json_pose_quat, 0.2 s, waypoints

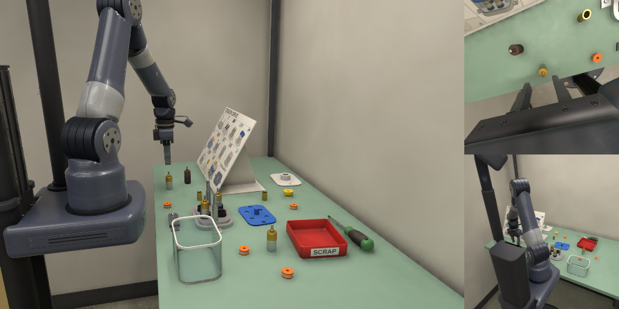R 253 327 937, 1 1 -100, 0 -100 -1, 45. Base. Camera 212 -859 1276, 23 94 -27, 97 -23 0
{"arm": {"position": [0.253, 0.327, 0.937], "rotation": [0.005, -1.000, 0.001, -0.003], "gripper": 0.045}, "base": [0.000, 0.000, 0.000]}

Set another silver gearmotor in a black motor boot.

{"arm": {"position": [0.253, 0.325, 0.921], "rotation": [0.003, -1.000, 0.001, -0.001]}}
